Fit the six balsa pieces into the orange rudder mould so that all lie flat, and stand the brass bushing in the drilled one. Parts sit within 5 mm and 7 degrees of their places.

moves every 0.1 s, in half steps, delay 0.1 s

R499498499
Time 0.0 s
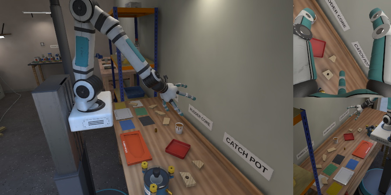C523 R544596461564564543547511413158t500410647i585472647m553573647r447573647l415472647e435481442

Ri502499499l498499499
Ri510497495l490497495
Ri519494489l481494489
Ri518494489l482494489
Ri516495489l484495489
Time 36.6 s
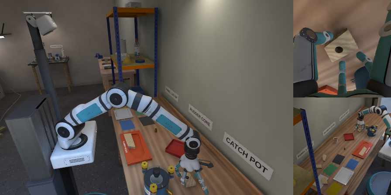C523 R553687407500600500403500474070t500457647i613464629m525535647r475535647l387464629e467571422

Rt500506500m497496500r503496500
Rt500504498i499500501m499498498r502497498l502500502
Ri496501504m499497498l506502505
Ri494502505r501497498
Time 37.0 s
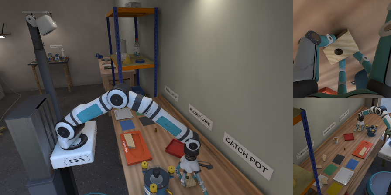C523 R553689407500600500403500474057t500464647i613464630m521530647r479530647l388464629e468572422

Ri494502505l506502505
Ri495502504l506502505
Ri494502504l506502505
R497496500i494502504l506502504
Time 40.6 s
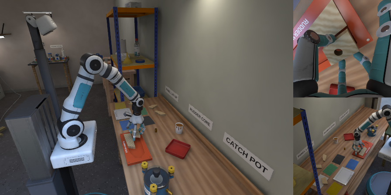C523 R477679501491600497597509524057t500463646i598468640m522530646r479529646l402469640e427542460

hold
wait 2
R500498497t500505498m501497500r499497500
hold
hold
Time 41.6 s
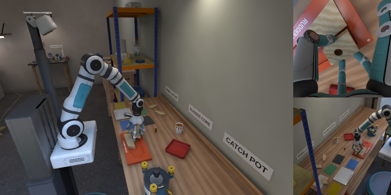C523 R477680501491600497597509524057t500464646i598468640m522530646r478530647l402469640e428542460

R500514497
R497510497
R496506498501500499500
R494506497
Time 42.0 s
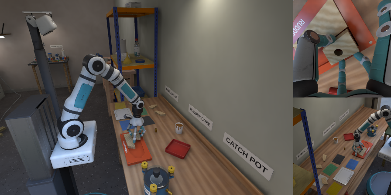C523 R477683501491600497597509524057t500464646i598468640m522530647r478530647l402469640e430544461

R497506497
R497504500
R498500504
hold
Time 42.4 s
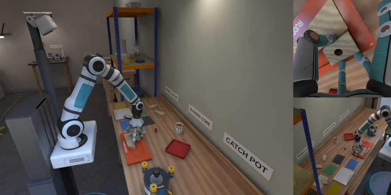C523 R476685501492600498597509524057t500464646i598468640m522530647r478530647l402469640e430544462

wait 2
Rt500502500m500498500r500499500
R497500497t500501500m499500500r500499500
Rt500499500m500501500r500501500
Rm501501500r499501500
R499498499t500498500
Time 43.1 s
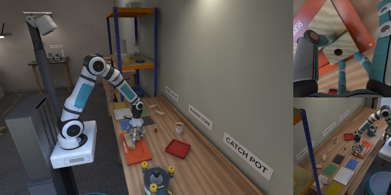C523 R476685501492600498597509524058t500463646i598468640m522531647r478530647l402469640e430544462

R499496499t500498500m502501500r498501500
R499486499t500494500i501500499m504504500r497504500l499500499
R500474497t500493500i508498495m504505500r496505500l492497495
R500464497i510497493r497505500l490496493
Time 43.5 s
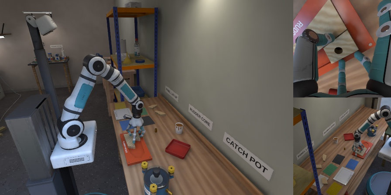C523 R476684501492600498597509524064t500460646i597468640m524532647r476532647l402469640e429544462

R499460499i510497493l490496493
R497474497i508497493l493497494
Ri506498495l495498495
R499498499l497499497
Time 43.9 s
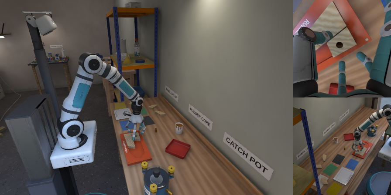C523 R476677501492600498597508524074t500455646i608465633m527536647r473537647l390464632e426541459

Rl497499497
Ri501500499l497500498 B500501500
Rl496499496 B500504500
Rl497499498 B500511500
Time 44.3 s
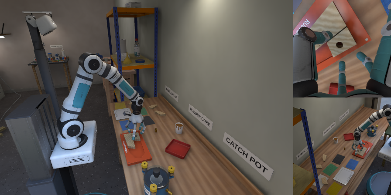C523 R476677502492600498597509524075t500455646i612463630m527536647r473537647l389464631e426541459

B499519500
B499527500
B498534500
B498540500
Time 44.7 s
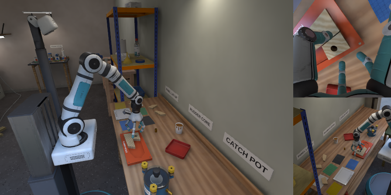C523 R474677508492600498597509524075t500455646i612463629m527536647r473537647l387463629e424541466

B498546500
B498551500
B498555500
B498559501
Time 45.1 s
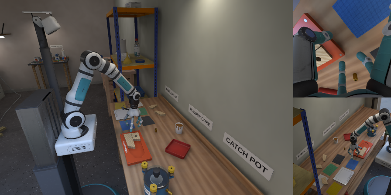C523 R469677527492600498597509524075t500455646i613463629m527536647r473537647l388463630e419541484

B497562501
B497563500
B497564500
R499498496 B498564500
